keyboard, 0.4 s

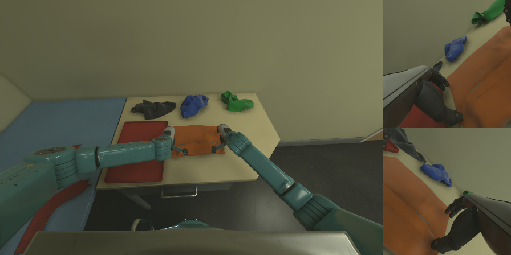R 149 605 409, -1 98 20, -5 -20 98, 66, tips 15 7 124, 21 87 125, 4 87 125. L -99 604 395, -1 98 21, 5 21 -98, 65, tips 15 -7 125, 21 -86 125, 4 -87 125. Base. Head 0 52. Camera 1429, 0 78 62, 100 0 0

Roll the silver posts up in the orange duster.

R> d1 r1 w9 x1 L> a1 r1 w9 x1 thumb 0 -1 -1
